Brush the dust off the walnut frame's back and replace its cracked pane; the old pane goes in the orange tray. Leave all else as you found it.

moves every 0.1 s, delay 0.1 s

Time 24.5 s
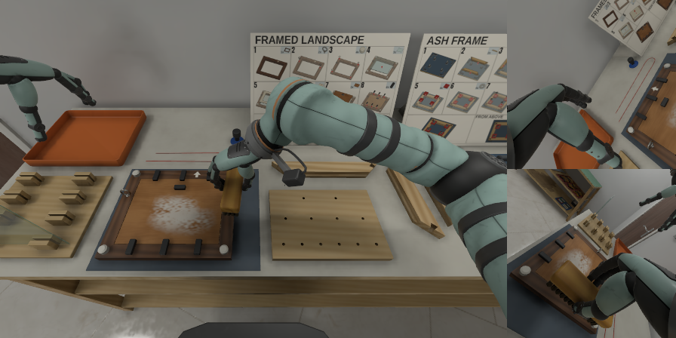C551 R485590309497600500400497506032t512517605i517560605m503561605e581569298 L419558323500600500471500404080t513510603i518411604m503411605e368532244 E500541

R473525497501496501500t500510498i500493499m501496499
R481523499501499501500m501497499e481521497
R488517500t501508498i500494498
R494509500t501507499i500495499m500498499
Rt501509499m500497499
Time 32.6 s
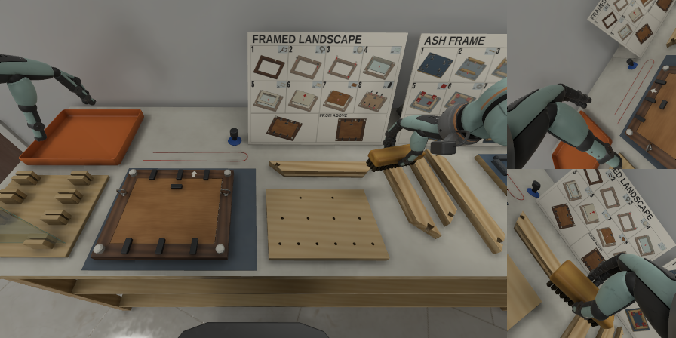C551 R574585328500600500480500598032t513516605i518560605m503560605e630538250 L419558323501600500471500404080t513510603i518411604m503411605e369532245 E500541

B501464500
Rt501513497i499492498m500496499 B501458500
Rt501515497i499491498 B500453501
Ri500490498m500495499 B500448501
Rt501516497 B501443500
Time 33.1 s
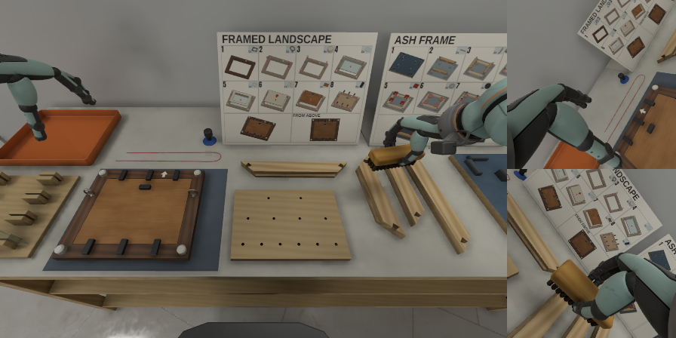C551 R574585328500600500480500598031t513516604i517560605m503561605e629538249 L419558323501600500471500404080t513510603i518411604m503411605e368532244 E500541

B501439500
Rt501514497 B501436500
Rt501513498i499491498m501496499 B501434500
Rt500511498i499492498 B501431501
Rt500510499i500493499m500497499 B500429501
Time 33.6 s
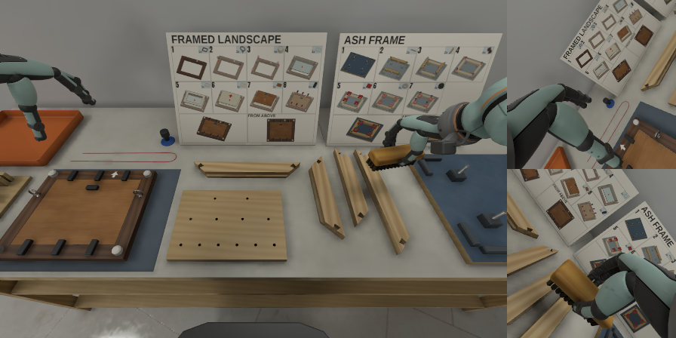C551 R573585328500600500480500598031t513516605i518560605m503561606e629538250 L419558323500600500471500404080t513510603i518411604m503411605e367532245 E500541

B500428500
Rt501510499i500494499 B501429500
Rt501508499 B501429500
Rt501506499i499496499m500498499 B501430500
Rt500505499i500497500 B501432501
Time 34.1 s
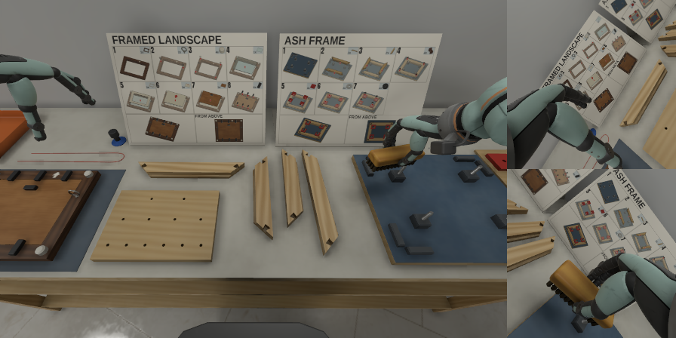C551 R573585328500600500480500598032t513516605i518560605m503561606e632538250 L419558323500600500471500404080t513510603i518411604m503411605e371532245 E500541

Rt500504499i500498500m500499500 B501435501
Rt500507499i500497499 B500438500
Rt500509499i500495499m500498500 B500441500
Rt501511498i500493498m500496499 B501445500
Rt501512498i500492499 B501450500
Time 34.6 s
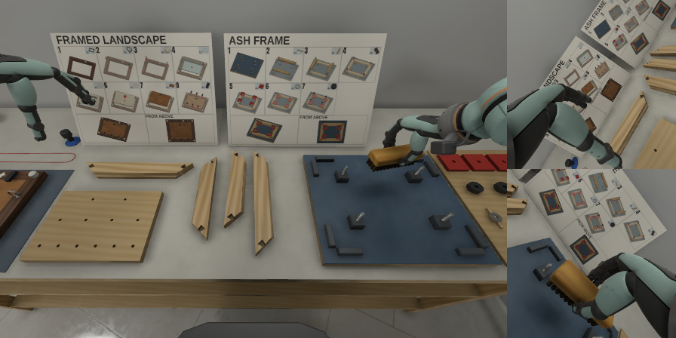C551 R573585328500600500480500598033t513516605i518560605m503561606e631538250 L419558323500600500471500404080t513510603i518411604m503411605e370532244 E500541

Rt501511498 B500456501
Rt501510498i499493499 B500461501
Rt501509499i499494499 B501467500
Rt500507499i500495499m500497499 B501474500
Rt500505499i500496499m500498499 B500480500
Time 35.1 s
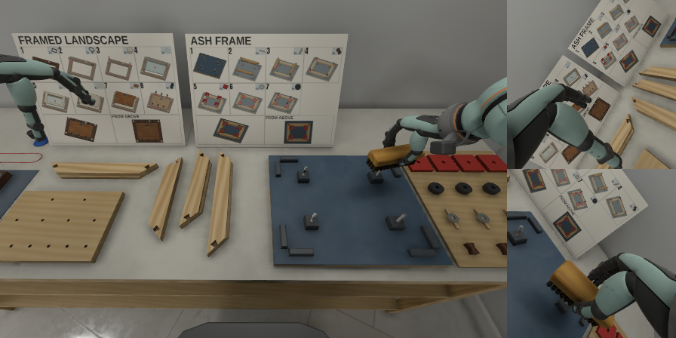C551 R573585328500600500480500598032t513516605i517560606m503561606e628538250 L419558323500600500471500404080t513510603i518411604m503411605e366532245 E500541

Rt500505499i500497499 B500487500
B500494500
Rt501509499i500496499
Rt501513497i500492498m501496499
Rt501519496i500488498m501494499
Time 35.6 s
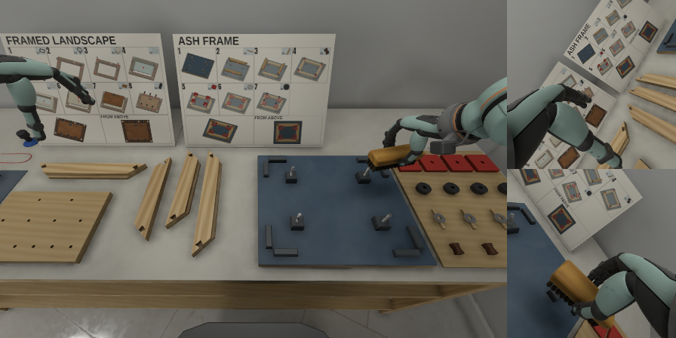C551 R573585328500600500480500598033t513515605i518560605m503561605e628538250 L419558323500600500471500404080t513510603i518411604m503411605e367532244 E500541

Ri500489497
Rt501516497
R501499499t501514497i499491497m500495498
Rt501511498i499493499m500496499
Rt501510498i499494499m500497499
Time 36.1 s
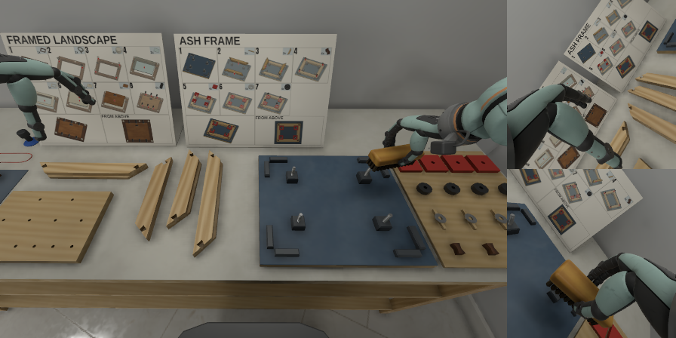C551 R573585328500600500480500598031t512516604i518560605m504560606e628538250 L419558323500600500471500404080t513510603i518411604m503411605e367532245 E500541

hold
hold
R502499504500501500500
R506500512500502500500t501512498i500492499
R510501523500503500500t502513498m500496499
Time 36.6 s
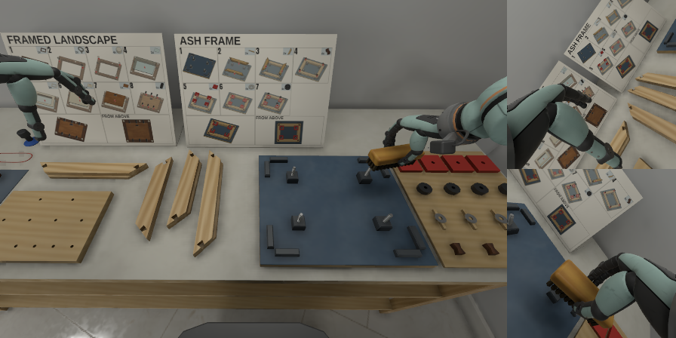C551 R574585329500600500481500598032t513516604i517560605m504561606e629539251 L419558323500600500471500404080t513510603i518411604m503411605e367532245 E500541

R514501534501505500500i500492498
R518502544501507500500t501511498i500493498
R520503549501508500500t500509499i500494499m500497499
R521503551502508500500t500508499
R521503552502508499500
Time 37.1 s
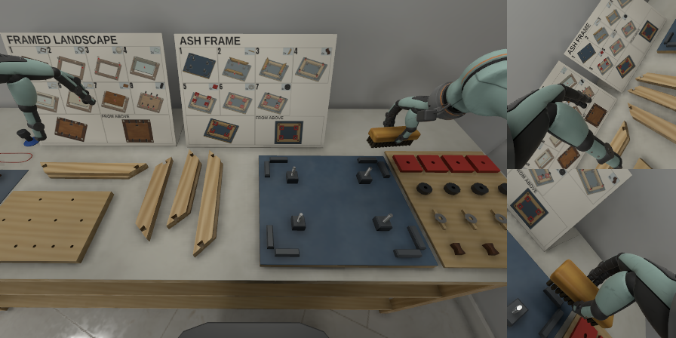C551 R582587349499600500491500600032t513516605i518560605m504561606e624547263 L419558323500600500471500404080t513510603i518411604m503411605e367532245 E500541

R521504551502508499500t501508499i500495499
R519506549502507499500t501507499m500498499
R515514542502506499500t501506499i499496499
R510523533502504499500
R506528523t500508499
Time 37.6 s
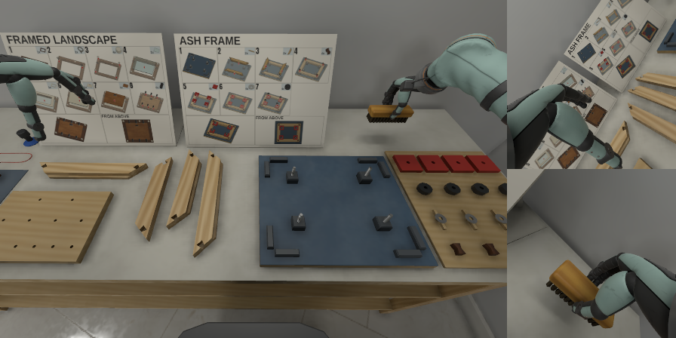C551 R592592376499600500504500600032t513515605i518560605m504561605e611555281 L419558323500600500471500404080t513510603i518411604m503411605e367532244 E500541

R502531516t500512498i500493498m500497499
R501529511t501515497i500491498m500496499
R500525507501501499500
R500519504
R500513501t501513497
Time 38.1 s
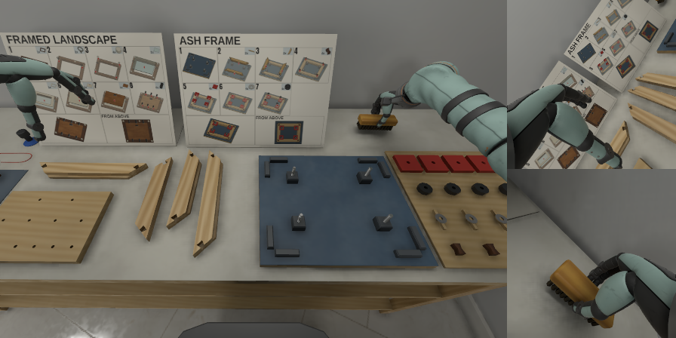C551 R594609385500600501506499600032t513516605i518560605m504561605e601563288 L419558323500600500471500404080t513510603i518411604m503411605e367532244 E500541

R500507498501500500500t501512498
hold
hold
Ri500492498
Rt501511498i500493498
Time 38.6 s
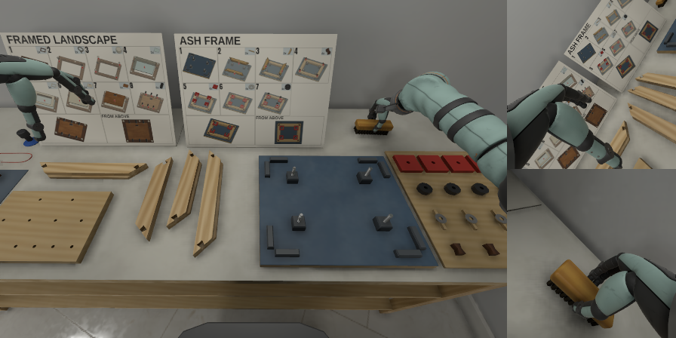C551 R594613386500600502506498600032t513516605i518560605m504561605e601565288 L419558323500600500471500404080t513510603i518411604m503411605e367532244 E500541

Rt500505500i500497500m500498500
Rt500499500i500501500m500501500
R500499499i500501500
Rt500499500i500502500m500502500
Rt500498500i500502500m500503500
Rt500496500i500504500m500504500
Rt500492500i500509500m500509500
hold
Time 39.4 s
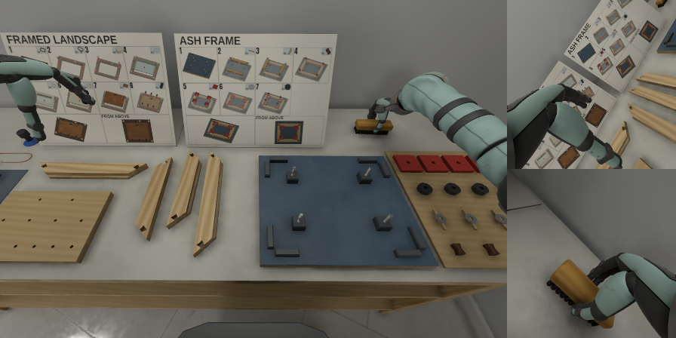C551 R594613386500600502506498600041t513512605i518565605m504565605e600565288 L419558323500600500471500404080t513510603i518411604m503411605e367532244 E500541

Rt500496500i500506500
hold
R500491499
R500482499
R500471498
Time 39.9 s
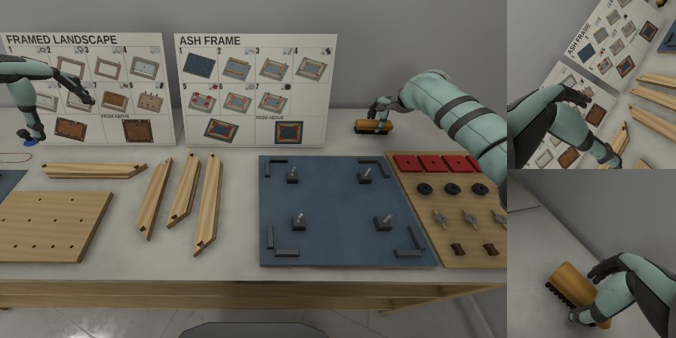C551 R594611386500600502506498600053t513506605i518572605m504572605e600565288 L419558323500600500471500404080t513510603i518411604m503411605e367532244 E500541

R500463496
R499458489e511479495
R499456478
R494462464500498500500
R486473452499495501500
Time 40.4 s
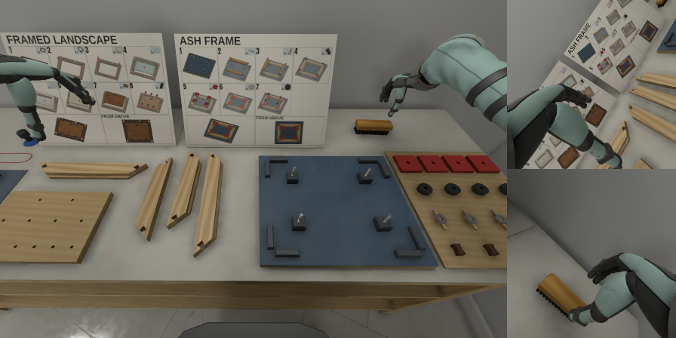C551 R593590379500600503506497600053t513506605i518572605m504572605e607555284 L419558323500600500471500404080t513510603i518411604m503411605e368532244 E500541

R480481446498492501500
R477486443498491500500
R476488442498491501500
R476488441498491501500
R477489444498492501500
